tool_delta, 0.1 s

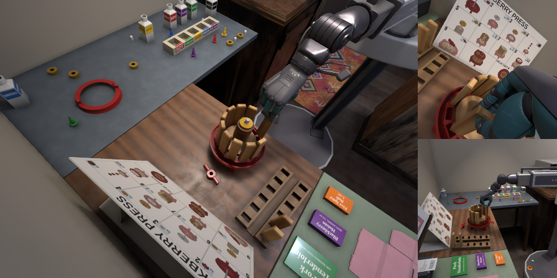R 229 437 365, 0 100 -2, -77 -2 -64, 8, tips 15 34 121, 23 57 122, 6 57 122, -8 29 71, -17 29 63. Base. Camera 641, 9 85 53, 99 -10 0

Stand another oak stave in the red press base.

R473487509501500502492t502520491i498488496m499490495r500500498l501500501 B500500500
